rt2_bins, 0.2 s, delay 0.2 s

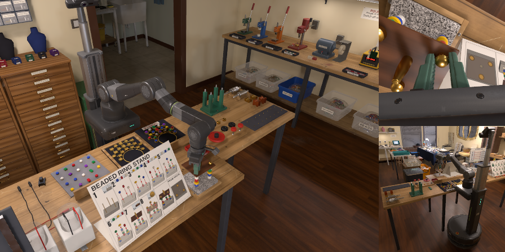R 829 31 137, 0 0 -100, 50 -87 0, 19. Base. Camera 1551 -652 1065, -62 54 -56, 65 76 1

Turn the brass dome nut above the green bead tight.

0 128 128 128 128 128 40 255 128 128 128
